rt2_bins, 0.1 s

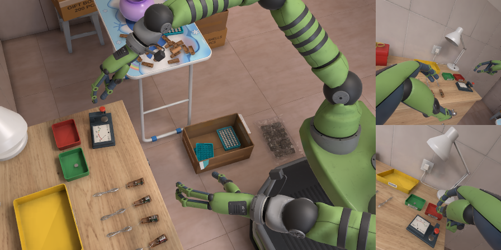R 771 -407 154, 17 13 -98, 98 -2 17, 0, tips 24 84 133, 23 105 144, 5 30 67. L 645 -56 170, 3 -79 -61, -99 4 -11, 84, tips 20 -16 150, 23 -114 143, 6 -115 144. Camera 900 289 1042, -26 -49 -83, -92 39 6

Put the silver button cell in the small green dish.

1 128 128 128 128 128 128 255 128 128 128 128 128 128 128 128 128 128 128 128 128 128 128 74 128 128 128 128 128 128 128 128 128
